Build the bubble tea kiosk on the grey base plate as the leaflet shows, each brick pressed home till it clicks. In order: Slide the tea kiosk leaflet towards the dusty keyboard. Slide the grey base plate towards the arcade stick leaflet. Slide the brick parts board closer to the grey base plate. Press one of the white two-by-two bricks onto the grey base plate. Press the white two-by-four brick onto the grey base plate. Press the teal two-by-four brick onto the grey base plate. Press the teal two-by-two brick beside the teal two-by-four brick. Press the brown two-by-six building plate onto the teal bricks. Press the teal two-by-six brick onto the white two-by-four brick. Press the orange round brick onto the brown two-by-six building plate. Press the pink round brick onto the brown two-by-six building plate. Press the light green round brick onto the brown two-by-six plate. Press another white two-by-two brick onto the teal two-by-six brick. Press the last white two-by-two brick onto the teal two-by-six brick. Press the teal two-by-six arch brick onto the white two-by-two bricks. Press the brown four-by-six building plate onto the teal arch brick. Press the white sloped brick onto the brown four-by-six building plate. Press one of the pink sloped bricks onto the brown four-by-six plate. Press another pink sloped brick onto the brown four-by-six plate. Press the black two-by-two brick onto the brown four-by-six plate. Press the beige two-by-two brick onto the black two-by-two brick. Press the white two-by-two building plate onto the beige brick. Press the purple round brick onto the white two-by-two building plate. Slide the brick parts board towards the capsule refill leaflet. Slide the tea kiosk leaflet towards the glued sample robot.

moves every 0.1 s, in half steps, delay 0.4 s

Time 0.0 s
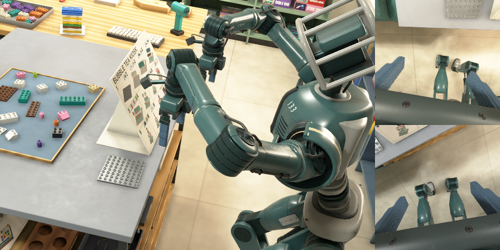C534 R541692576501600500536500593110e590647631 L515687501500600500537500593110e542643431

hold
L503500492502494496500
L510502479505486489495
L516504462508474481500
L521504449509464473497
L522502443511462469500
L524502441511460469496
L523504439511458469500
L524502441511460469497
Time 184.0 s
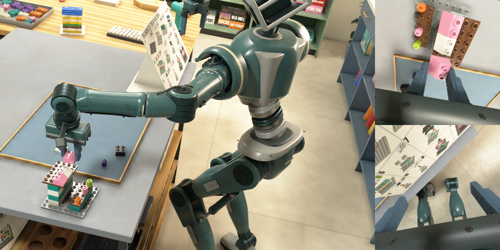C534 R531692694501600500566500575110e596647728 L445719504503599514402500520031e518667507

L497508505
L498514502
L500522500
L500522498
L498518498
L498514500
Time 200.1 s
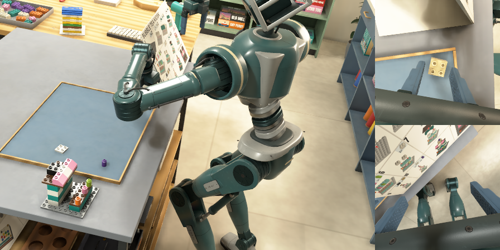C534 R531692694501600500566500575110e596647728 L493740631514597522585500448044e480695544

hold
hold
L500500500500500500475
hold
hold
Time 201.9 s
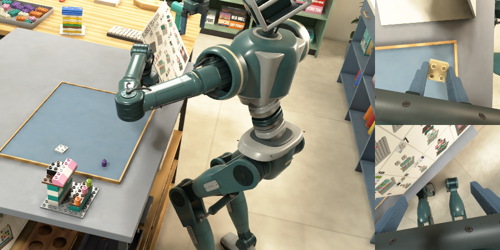C534 R531692694501600500566500575110e596647728 L490737625511597523589500455030e482692540

L454470394500458500500e593424447
L454468394500456500500e591442458
L454468394498456500500e583454469
L454470394498456500500e572464479
L454470394500456500500e563472485
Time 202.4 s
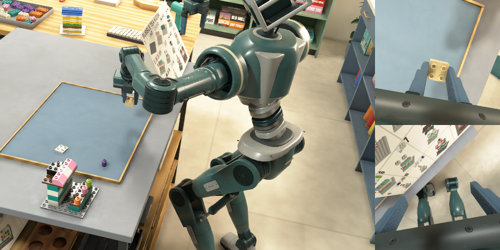C534 R531692694501600500566500575110e596647728 L478727597502597526600500493030e503667516

L454470394500458500500e552480489
L455472394498458500500e538484494
L455474394498456500500e531486497
L454478390500456500500e523488499
L452484389500456500500e510492500
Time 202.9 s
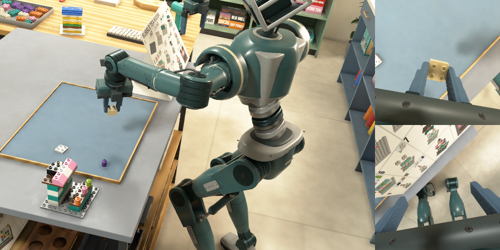C534 R531692694501600500566500575110e596647728 L464718568491596525594500535030e525655507

L452490391498456502500e500496502
L452496389498456502500e491500502
L454502390498454500500e483504502
L454508392498454500500
L454512392498456500500
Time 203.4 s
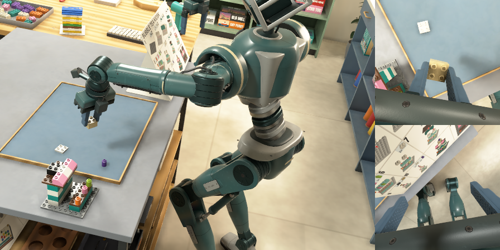C534 R531692694501600500566500575110e596647728 L451712538482597519571499570030e533652506

L457516398500460500500
L466524423500468502500
L478528450498478502500
L489518477
L497508493498498500500
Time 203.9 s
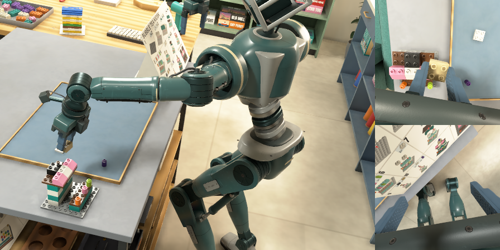C534 R531692694501600500566500575110e596647728 L438714507477597510535499594030e527653508

L500502500
hold
hold
hold
L500500502
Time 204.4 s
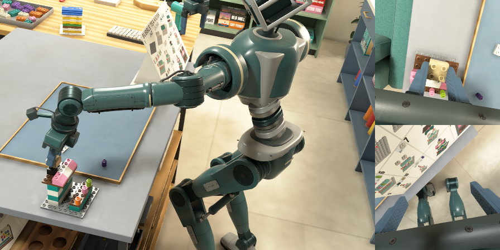C534 R531692694501600500566500575110e596647728 L434718497475597505522500598030e521656509

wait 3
L500502500500498500500
L502506500
L502508500
L500508500
L500508500
L500508500
hold
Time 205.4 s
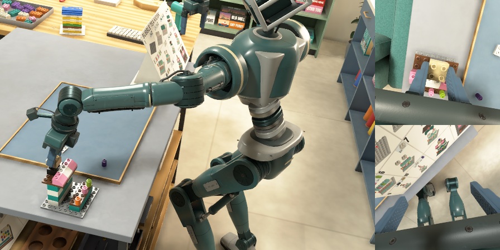C534 R531692694501600500566500575110e596647728 L434719497475597505521500598030e521656509

hold
hold
L502502500
L502504500
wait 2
L500508500
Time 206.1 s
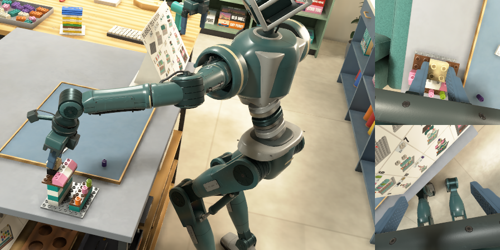C534 R531692694501600500566500575110e596647728 L434720497475597505521500598030e521656509

L500512500
L500516500500500500500
L500522500e501512496
hold
hold
hold
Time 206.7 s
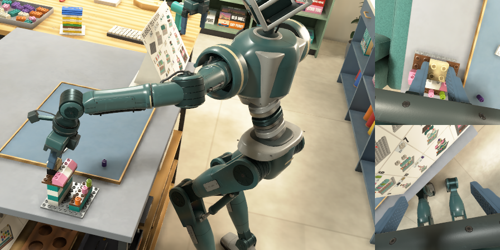C534 R531692694501600500566500575110e596647728 L434721497474596505521500598030e521656508

L500520500501500496500
L500524500501500494500
hold
hold
hold
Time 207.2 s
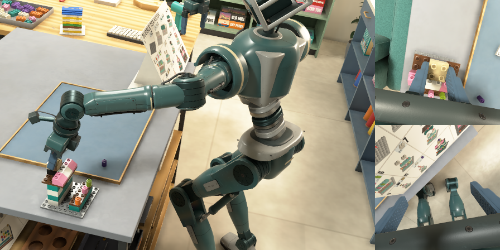C534 R532692694501600500566500575110e596647729 L434721497473596505521500598030e522657508

L500512500
L500504500499500496510
L500502500501500496508
hold
hold
L500494500
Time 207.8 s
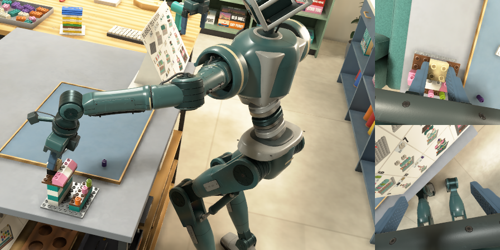C534 R531692694501600500566500575110e596647728 L434721497475597506521500598030e521658508

L500474502500502500500
L501454506498508500504
L497456532497530495500
L493470560498554491504
L493490572496566491500
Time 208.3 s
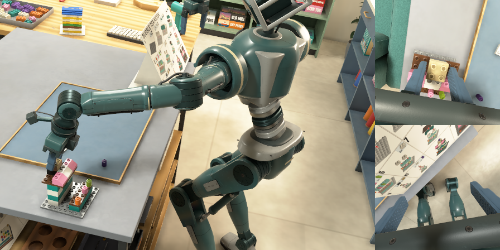C534 R531692694501600500566500575110e596647728 L434721498476597506521499598038e520658508

L493506572495570493500e470520508
L492526574493572492500e465530509
L490540574493572494500e463526512
L491550570491570494500
L491556570491570496500
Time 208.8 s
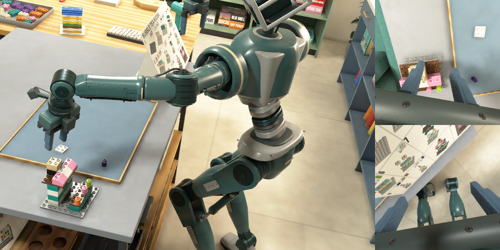C534 R531692694501600500566500575110e596647728 L433713510486598511560500580045e517656510

L491560570490570498500
L491562570490570498500
L489558567492568500500
L488556565491566502500
L492542547493550503500
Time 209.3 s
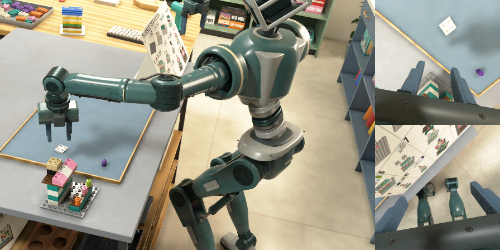C534 R531692694501600500566500575110e596647728 L431725531498600508597500523045e507664514

L496526530496530501500
L497512516498514502500
hold
L500500500500500500500
hold
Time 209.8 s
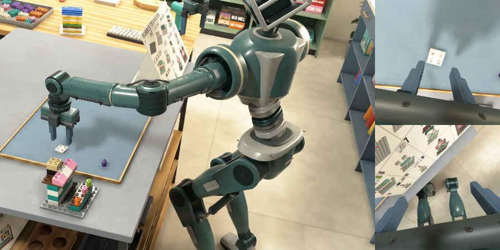C534 R531692694501600500566500575110e596647728 L428739546500600501595500468045e498672519

L500502500
L498516500
L498530500500502500500
L498534500
L500532500
L500522500
L500512500
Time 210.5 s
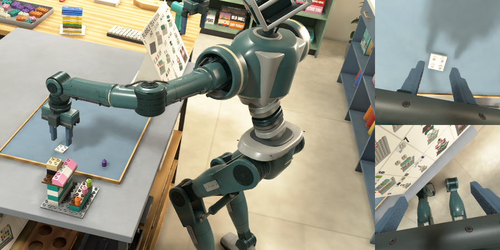C534 R531692694501600500566500575110e596647728 L428742548500600500593500464045e497674520

L500506500
hold
L500500500
L500500500500500500474
hold
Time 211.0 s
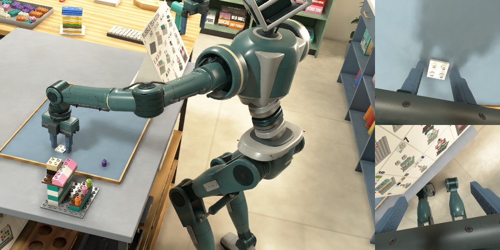C534 R531692694501600500566500575110e596647728 L428749548500600500593500463045e496675521

hold
hold
hold
hold
hold
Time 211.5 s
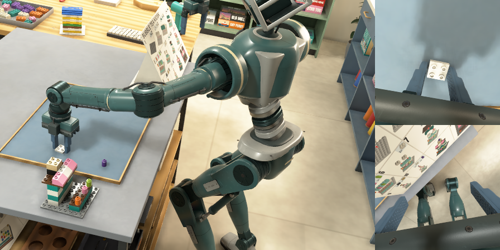C534 R531692694501600500566500575110e596647728 L428749548500600500593500463031e496675521

hold
L500478498
L501454494
L503436478500498500500
L505428456500496500500
L508426436502494500500
L511428421502492498500e531474480
L512430417500492498500e528478484
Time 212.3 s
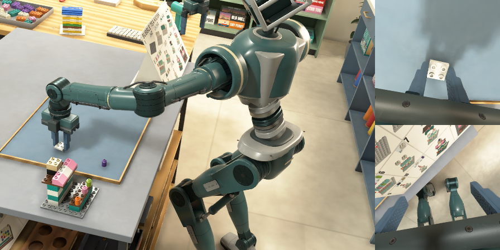C534 R531692694501600500566500575110e596647728 L428744547500600500593500463031e497674520

L512434417498492500500e523482487
L513436411500492500500
L514444409500492500500
L513466403500492500500
L512490406500492500500
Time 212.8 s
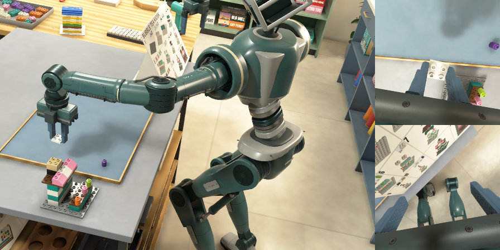C534 R531692694501600500566500575110e596647728 L430724529500600501595500468031e504666515

L509512428498494500500
L506524454498496500500
L502518480
L501506494
hold
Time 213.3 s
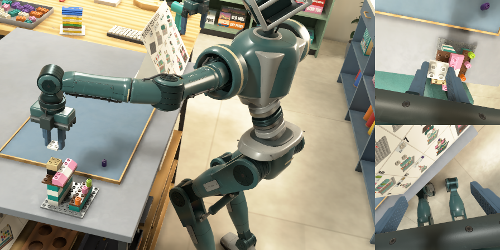C534 R531692694501600500566500575110e596647728 L433712504500600501597500476031e508663514

hold
L500504500498500502500
L502506498
L502506498
L500508500
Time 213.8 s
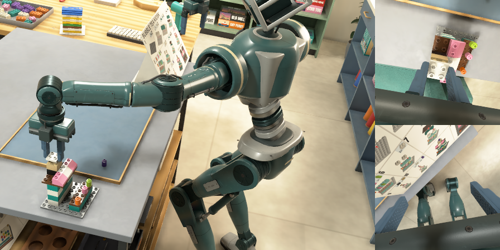C534 R531692694501600500566500575110e596647728 L434716497500600500597500478031e508663513

L498508502
L500506502
L500504500
hold
hold
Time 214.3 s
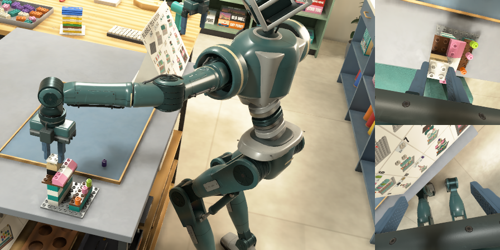C534 R531692694501600500566500575110e596647728 L435717497500600499597500478031e509663513

L500506500
L500512500
L500516500
L500518500
L500516500
hold
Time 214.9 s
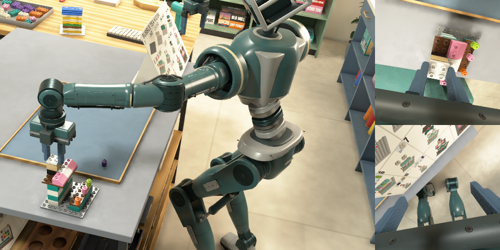C534 R531692694501600500566500575110e596647728 L435718497499600499598500478031e508663513

hold
L500508500
L500502500500500500510
L500500500500500500508
hold
hold
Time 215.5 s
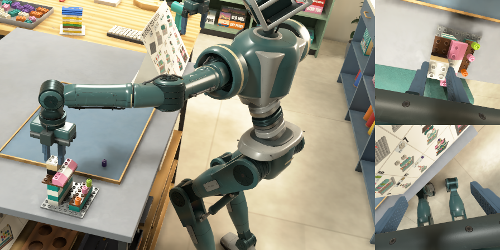C534 R531692694501600500566500575110e596647728 L435719497499600499598501478031e509663513

L500496500
L505476505
L513458515500500500493
L536466543e543474483
L557494570e565472475
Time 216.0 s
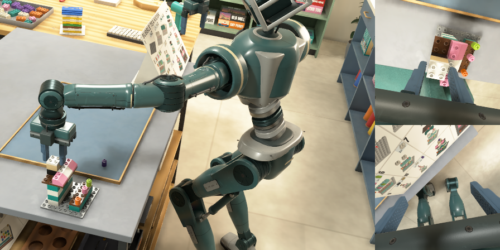C534 R531692694501600500566500575110e596647728 L435719497499600499598501478039e509663513

L567526578500500498500e569478476
L567554578
L563570575
L560574572
L555572567
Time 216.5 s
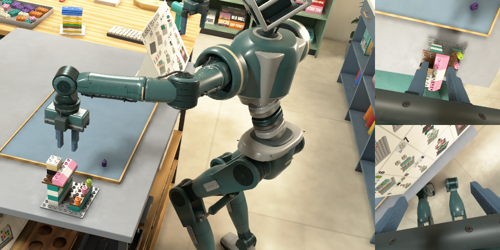C534 R531692694501600500566500575110e596647728 L444714508499600499597501478032e518658509

L550568560e511504496
L537552545
L523530527
L512514513
hold
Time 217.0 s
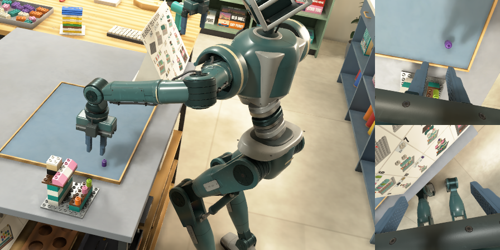C534 R531692694501600500566500575110e596647728 L461732528500600499597500478032e529654507

hold
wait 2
L500516502
L500532502
L500536502
L500532502
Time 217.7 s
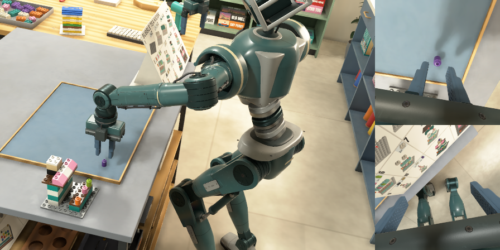C534 R531692694501600500566500575110e596647728 L465738533500600500597500478032e530655506

L500524500
L500514498
L500506500
hold
hold
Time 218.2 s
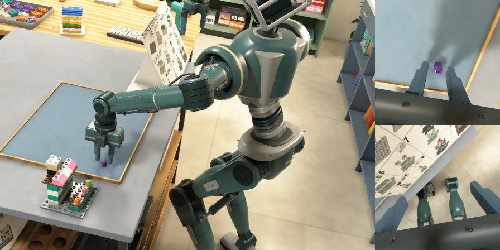C534 R531692694501600500566500575110e596647728 L465745534500600500598500478032e527656507

L500500500500500500475
hold
hold
hold
hold
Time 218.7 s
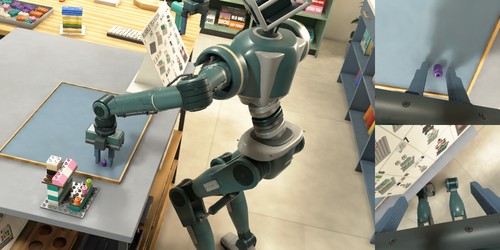C534 R531692694501600500566500575110e596647728 L465747534500600500597500478032e526656507

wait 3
L500480500
L498456498
L489438485e519494496
L478430471e515498497
L465426455e506498499
